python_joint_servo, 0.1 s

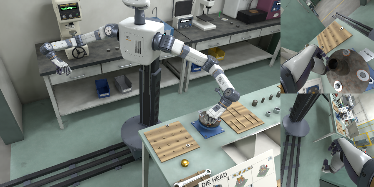R joints 17 66 -5 92 -74 99 76, 439 -421 1018, 24 9 -97, -36 93 0, 22, tips 16 21 107, 17 72 108, 7 44 74, -10 40 66, -22 39 60. L joints -49 48 56 85 101 -77 -78, 233 627 906, 0 -1 -100, -82 57 -1, 10, tips 15 -29 124, 15 -64 126, 6 -44 74, -10 -40 66, -22 -39 59. Torso joints 776. Base. Camera 1307 775 1906, -67 -41 -61, -52 85 -1
right.servo_j([0.296, 1.144, -0.087, 1.607, -1.287, 1.731, 1.329])
right.gripper.move(0.022)
right.move_thumb(0.016, 0.021, 0.107)
right.move_index(0.017, 0.072, 0.108)
right.move_middle(0.007, 0.044, 0.074)
right.move_ring(-0.010, 0.040, 0.066)
right.move_little(-0.022, 0.039, 0.060)
left.servo_j([-0.849, 0.841, 0.973, 1.480, 1.755, -1.352, -1.364])
left.gripper.move(0.010)
left.move_thumb(0.015, -0.029, 0.124)
left.move_index(0.015, -0.064, 0.126)
left.move_middle(0.006, -0.044, 0.074)
left.move_ring(-0.010, -0.040, 0.066)
left.move_little(-0.022, -0.039, 0.059)
torso.move(0.776)
base.move(0.000, 0.000, 0.000)

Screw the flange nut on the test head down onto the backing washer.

right.move_thumb(0.016, 0.022, 0.107)
right.move_index(0.017, 0.073, 0.108)
right.move_little(-0.021, 0.039, 0.060)
left.servo_j([-0.847, 0.840, 0.972, 1.480, 1.754, -1.349, -1.364])
left.gripper.move(0.006)
left.move_thumb(0.015, -0.033, 0.124)
left.move_index(0.015, -0.063, 0.125)
left.move_little(-0.021, -0.039, 0.059)
